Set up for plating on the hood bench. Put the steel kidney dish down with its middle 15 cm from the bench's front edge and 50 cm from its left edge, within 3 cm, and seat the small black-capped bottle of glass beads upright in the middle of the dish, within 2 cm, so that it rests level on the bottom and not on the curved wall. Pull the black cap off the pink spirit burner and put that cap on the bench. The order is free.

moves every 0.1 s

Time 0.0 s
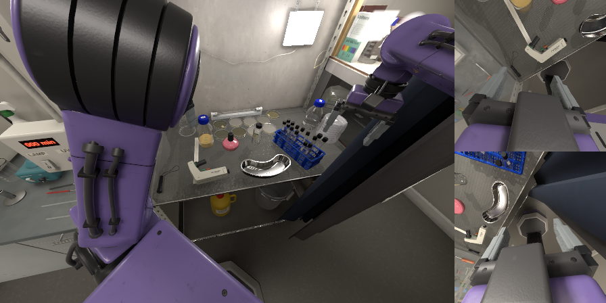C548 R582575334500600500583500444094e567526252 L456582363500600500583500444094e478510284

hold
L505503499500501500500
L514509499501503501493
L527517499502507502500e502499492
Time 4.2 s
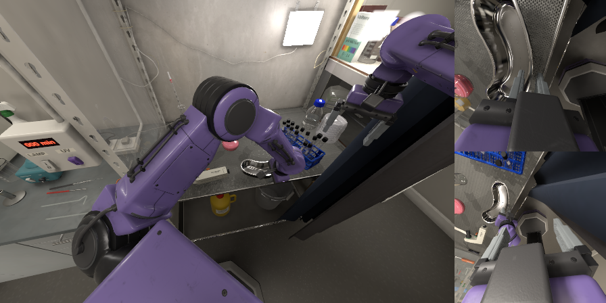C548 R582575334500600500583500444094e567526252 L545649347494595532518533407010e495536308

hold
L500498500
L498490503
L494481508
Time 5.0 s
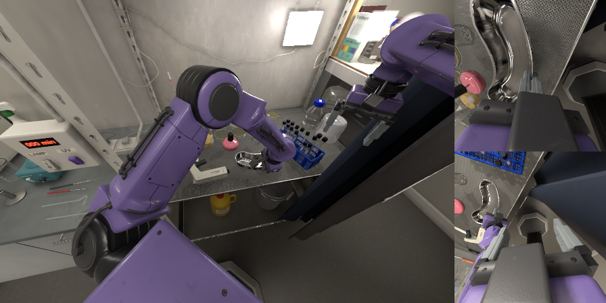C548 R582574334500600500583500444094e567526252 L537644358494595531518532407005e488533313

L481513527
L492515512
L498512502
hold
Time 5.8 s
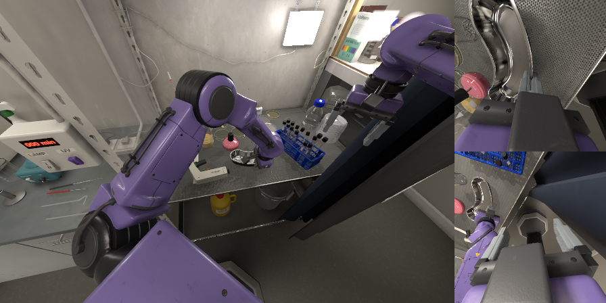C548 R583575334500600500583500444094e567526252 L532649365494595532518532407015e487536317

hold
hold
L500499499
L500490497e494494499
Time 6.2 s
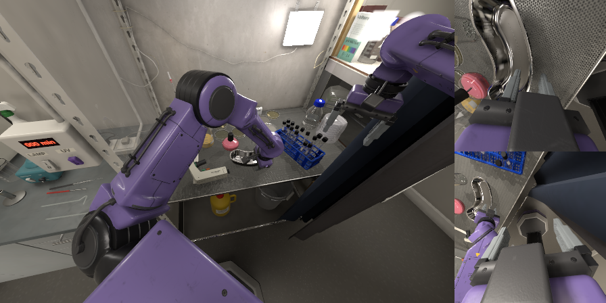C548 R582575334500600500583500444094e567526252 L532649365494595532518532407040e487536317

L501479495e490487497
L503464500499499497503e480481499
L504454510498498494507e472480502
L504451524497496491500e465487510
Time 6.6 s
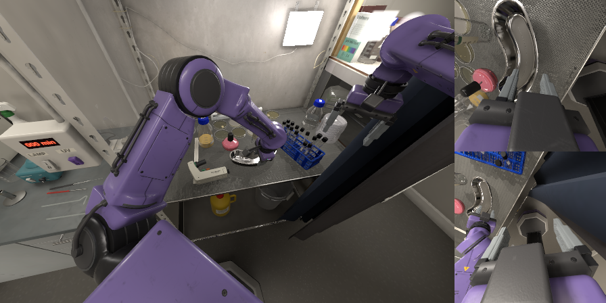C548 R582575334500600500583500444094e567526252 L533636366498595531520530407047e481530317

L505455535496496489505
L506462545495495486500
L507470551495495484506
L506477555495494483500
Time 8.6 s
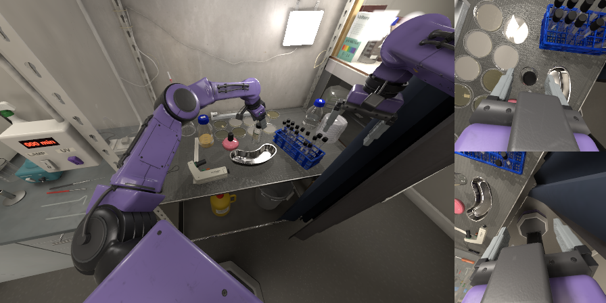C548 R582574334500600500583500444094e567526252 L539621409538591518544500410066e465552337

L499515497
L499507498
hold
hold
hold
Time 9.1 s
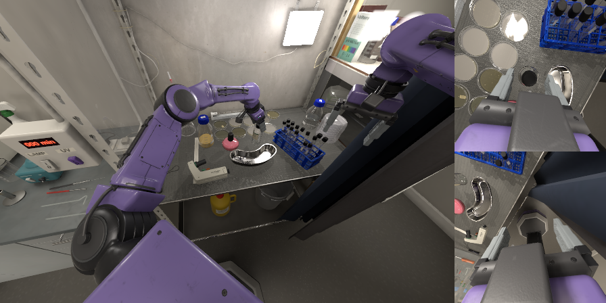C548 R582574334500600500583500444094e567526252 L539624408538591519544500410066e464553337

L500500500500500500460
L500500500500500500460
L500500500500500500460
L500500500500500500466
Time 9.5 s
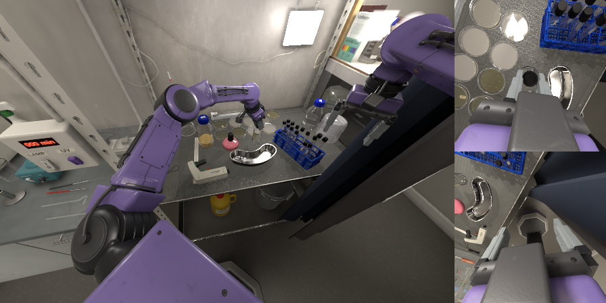C548 R582574334500600500583500444094e567526252 L539624408538591519544500410030e464553337

L500498500
L500489498
L499477494
L497465482
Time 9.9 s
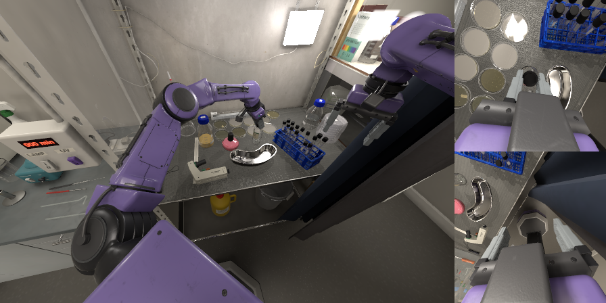C548 R582575334500600500583500444094e567526251 L539621408538591518544500410030e463551336

L495459469e475462488
L492465455
L491475446
L490489441
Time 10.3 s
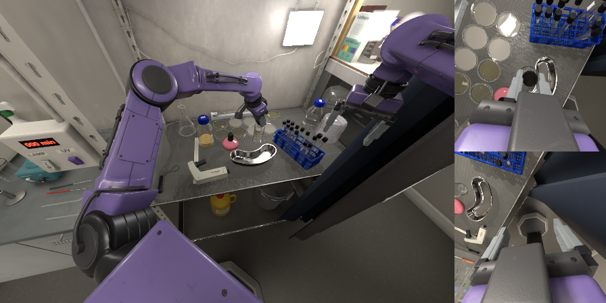C548 R582575334500600500583500444094e567526252 L536609394538590519544501410030e454536331

L490499441
L491504448
L493505460
L495503477
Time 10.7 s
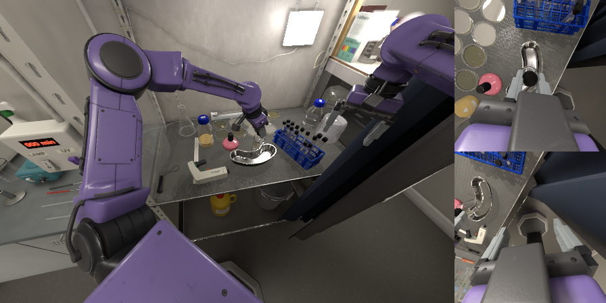C548 R582575334500600500583500444094e567526252 L533609376538590519544500410030e447526324

L498502490
hold
hold
hold
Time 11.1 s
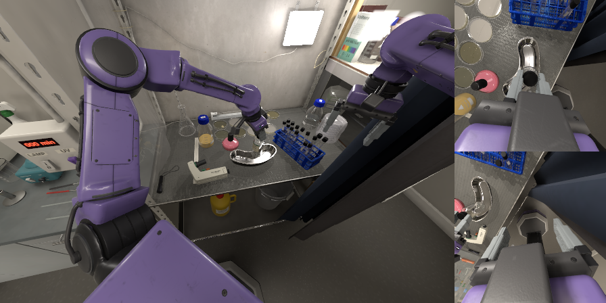C548 R582575334500600500583500444094e567526251 L532610373538591518544500410030e447525323

hold
L500509499
L500519499
L500529500
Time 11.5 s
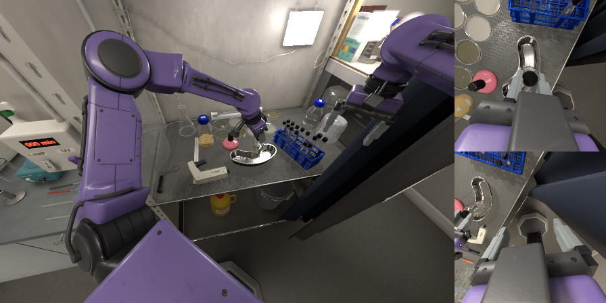C548 R582574334500600500583500444094e567526252 L533614373538591518544500410030e448526323

L500530500
L500525500
L499518499
L499509499
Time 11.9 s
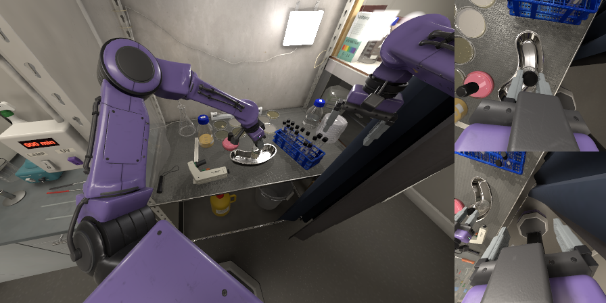C548 R582575334500600500583500444094e567526252 L532623373538591518544500410030e451528326

hold
L500500500
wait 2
L500500500500500500530
hold
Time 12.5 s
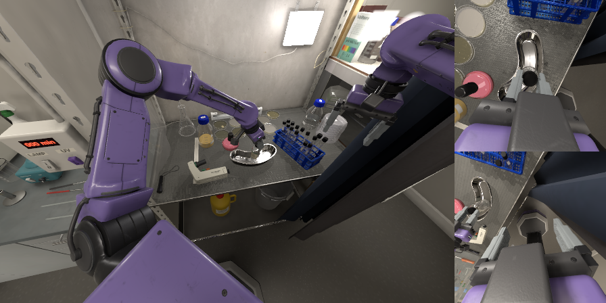C548 R582575334500600500583500444094e567526252 L532623373538591518544500410047e451529326

hold
hold
L500494500
L500483500e492497497
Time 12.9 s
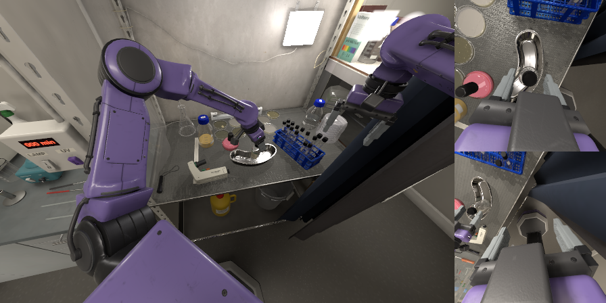C548 R582575334500600500583500444094e567526252 L532622373538591518544500410060e451529326

L496470504499500502500e487495496
L488462510498500505500
L476467521495500509503
L464482531493500514500
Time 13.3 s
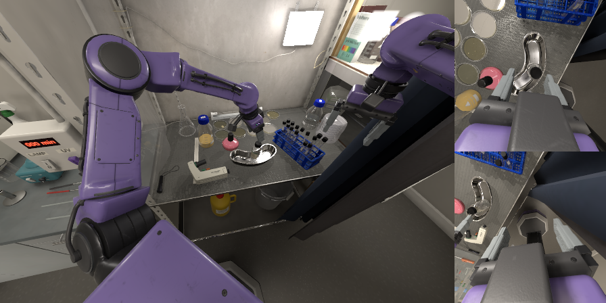C548 R582574334500600500583500444094e567526252 L527610378531594515544500410063e447527325

L455499539491500518500
L452512542491500519500
L454522540492500517500
L458530537493500515500
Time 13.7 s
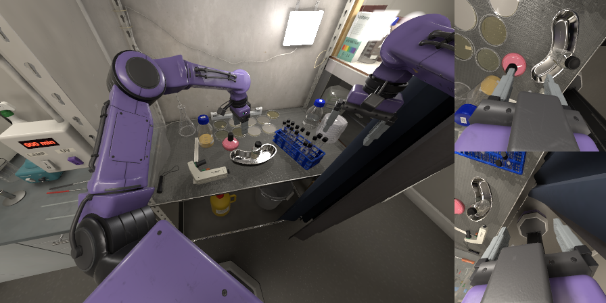C548 R582575334500600500583500444094e567526251 L511615392510599505543500410063e450534330

L464533530495500512503
L473532523496500509500
L483524515
hold
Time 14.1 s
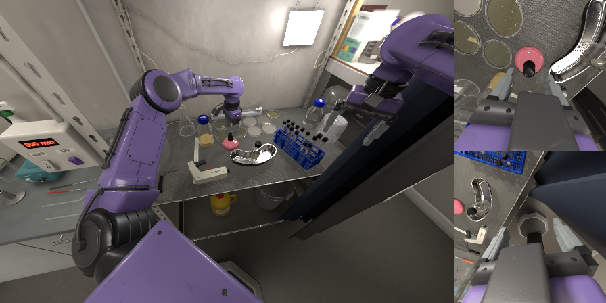C548 R582575334500600500583500444094e567526251 L502625400501600499543499410066e455544335

hold
hold
hold
L500500500
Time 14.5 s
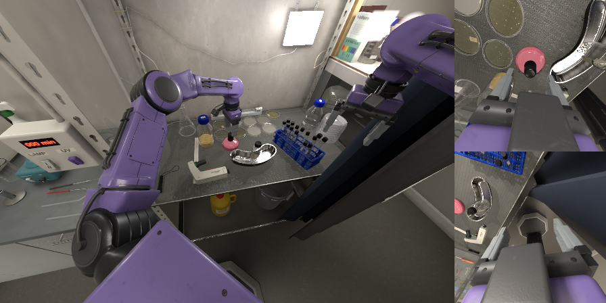C548 R582574334500600500583500444094e567526252 L501625401500600500543500410066e455544336

hold
hold
hold
L499510499
L499520499
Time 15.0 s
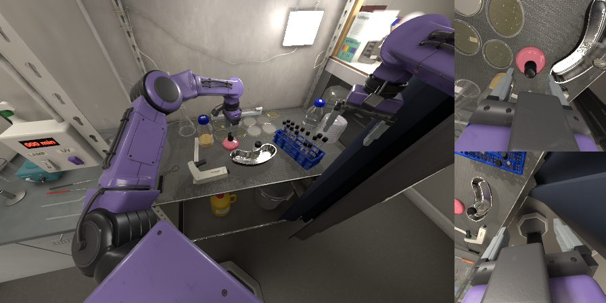C548 R582574334500600500583500444094e567526252 L501626401500600500543500410066e455545336

L498528498e500511505
L499527498e500511505
L499519499e499509504
hold
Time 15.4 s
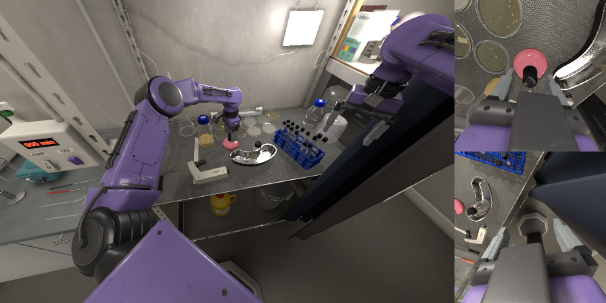C548 R582575334500600500583500444094e567526251 L501635400500600500543500410066e455548337

hold
hold
L500500499500500500460
L500500499500500500460
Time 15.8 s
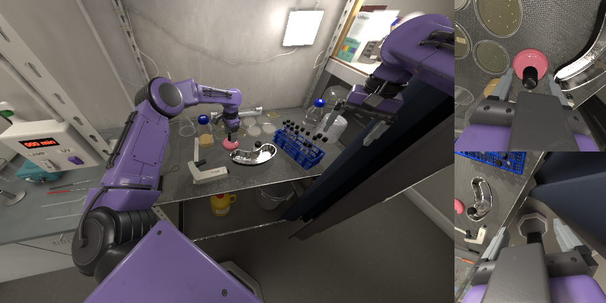C548 R582574334500600500583500444094e567526252 L501636400500600500543500410053e455549337

L500500500500500500460
L500499500500500500490
L500498500500500500490
L500488500500500500490
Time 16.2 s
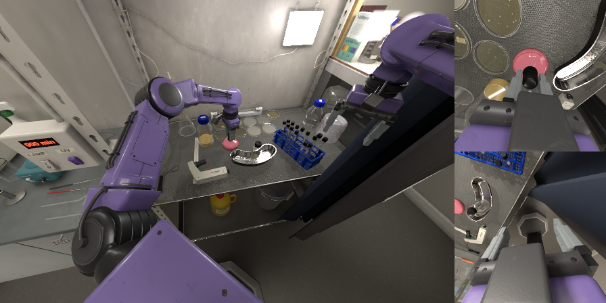C548 R582574334500600500583500444094e567526252 L501636400500600500543500410032e455548337

L500479500
L500470500
L500470499
L500478499
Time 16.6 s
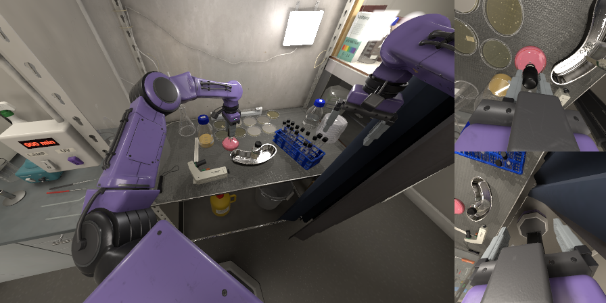C548 R582575334500600500583500444094e567526252 L501627400501600500543500410032e454545336

hold
hold
hold
hold
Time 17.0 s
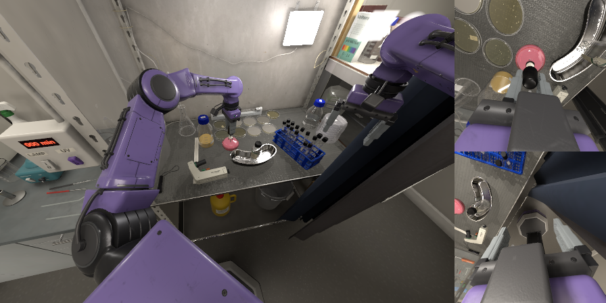C548 R582575334500600500583500444094e567526252 L501624400500600500543500410032e454543335

L492500492
L483500482
L471501469
L465506460e458477485
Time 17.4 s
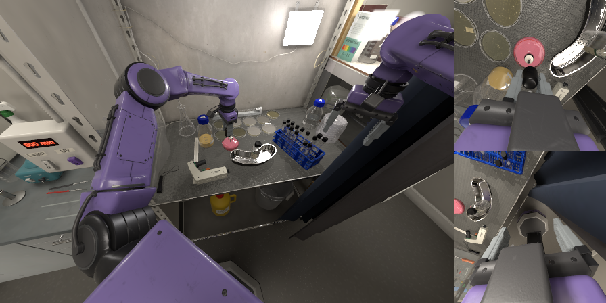C548 R582575334500600500583500444094e567526252 L495625395500600501543500410032e447539333

L466521461e462487489
L472538467e474499496
L479552476e487509504
L485555482e496514508
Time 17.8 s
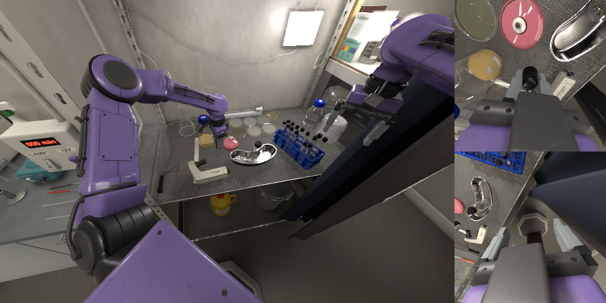C548 R583574334500600500583500444094e567526252 L485636383500600500543500410032e437536331

L490547488e501515509
L494535492e503513508
L498519497e502508505
Le501504502
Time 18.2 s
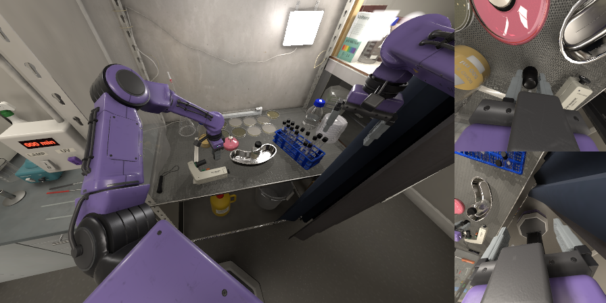C548 R582575334500600500583500444094e567526252 L482650379500600500543500410032e437541333

L500501500
hold
hold
L500500500500500500523
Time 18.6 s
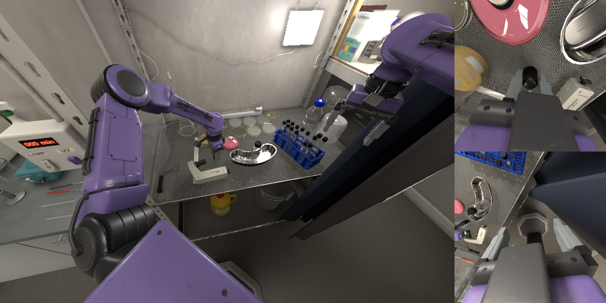C548 R582574334500600500583500444094e567526252 L482650379500600500543500410032e437541333

hold
hold
hold
L500498500
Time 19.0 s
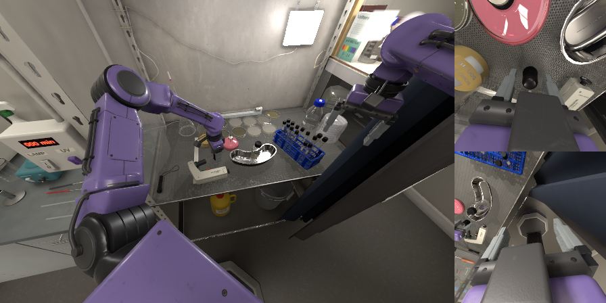C548 R582574334500600500583500444094e567526252 L482650379500600500543500410055e437541333

L500488500
L500476498500500500513
L497462490
L494453480500500501523
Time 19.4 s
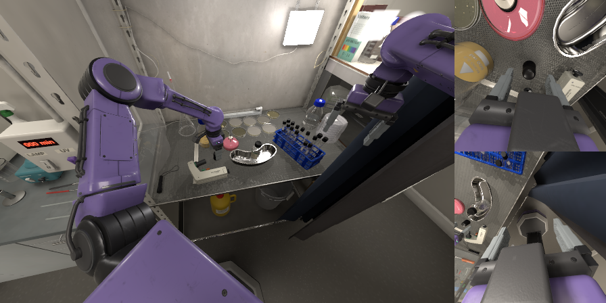C548 R582574334500600500583500444094e567526251 L481641377501600500543500410082e435537330

L490451469e474469470
L488454462
L500498496500500500500
L499497496
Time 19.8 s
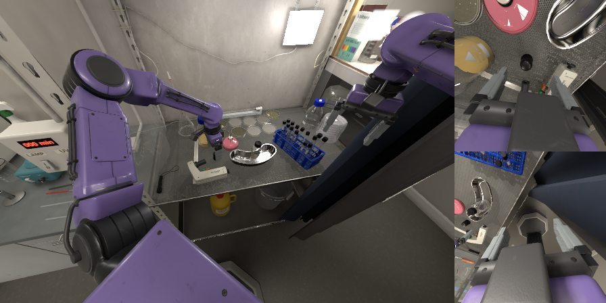C548 R582574334500600500583500444094e567526251 L481637375500600500543500410091e432533327

L500498498
hold
hold
L507492495
L515485491
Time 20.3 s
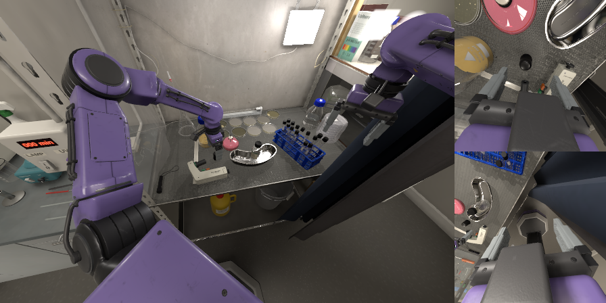C548 R582574334500600500583500444094e567526251 L482636374500600500543500410091e433532326

L526476486
L533471483
L537468481
L501498498
